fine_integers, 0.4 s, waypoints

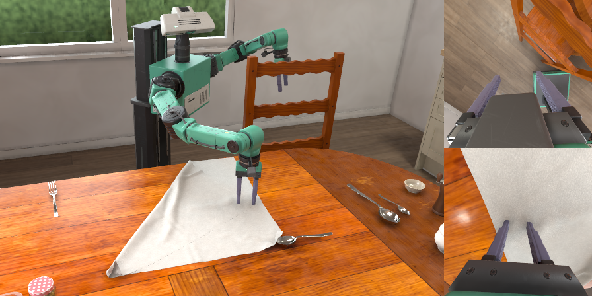R 530 -421 759, 0 0 -100, -93 -37 0, 38. L 404 330 916, 17 5 -99, 0 -100 -5, 80. Camera 937 -1568 1552, -36 82 -45, 91 42 4
52993,-42104,75859,26013,-17612,66,3777,40363,32987,91624,-30855,-15,-2583,8000

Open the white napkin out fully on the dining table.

52993,-42125,75682,26021,-17609,72,1790,40383,32958,91632,-30849,-16,-2579,8000
